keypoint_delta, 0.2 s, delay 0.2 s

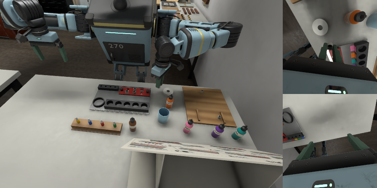R -423 354 589, 0 100 0, -100 0 10, 110. L 103 470 539, 1 100 -1, -58 0 -81, 18. Base. Camera 543, 1 71 70, 100 -2 0

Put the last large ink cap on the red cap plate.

R500500500 L419518513509500515487500485
